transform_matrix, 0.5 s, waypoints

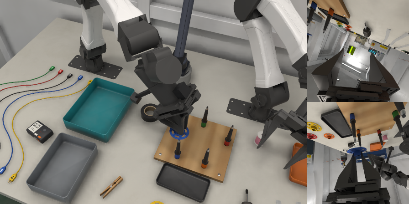R 316 110 145, 9 69 -72, -99 11 -2, 17. L 282 341 111, 84 -35 -41, 28 93 -24, 75. Camera 750 208 746, -61 -24 -75, -37 93 0
right matrix: -0.064 -0.994 0.094 0.316 -0.713 0.111 0.693 0.110 -0.699 -0.023 -0.715 0.145; gripper: 0.017
left matrix: -0.466 0.277 0.841 0.282 -0.085 0.931 -0.354 0.341 -0.881 -0.236 -0.410 0.111; gripper: 0.075

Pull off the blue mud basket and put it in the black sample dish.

right matrix: -0.063 -0.994 0.094 0.318 -0.712 0.111 0.693 0.112 -0.699 -0.023 -0.714 0.149; gripper: 0.007
